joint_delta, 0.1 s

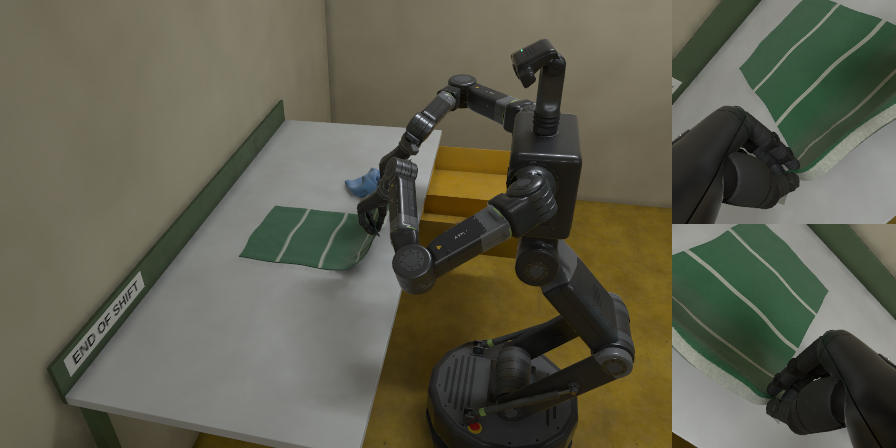R joints 93 45 -93 122 61 -78 73, 432 -129 966, -12 -2 -99, 98 13 -12, 1, tips 16 36 125, 23 53 126, 3 52 126, -12 47 122, -27 49 110. L joints 65 37 -59 121 50 -98 60, 434 114 966, -12 2 -99, -98 14 12, 0, tips 15 -40 125, 22 -54 126, 4 -52 125, -12 -47 122, -28 -49 110. Torso joints 300. Base. Camera 93 1486 1932, 27 -79 -56, -96 -29 -5

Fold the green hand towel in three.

R481470496407528523440499t501526490i497485494m501493497r500500500l500500500 L499475491407509529450500t502478491i498515494m500505498r500500500l500500500 B500500500
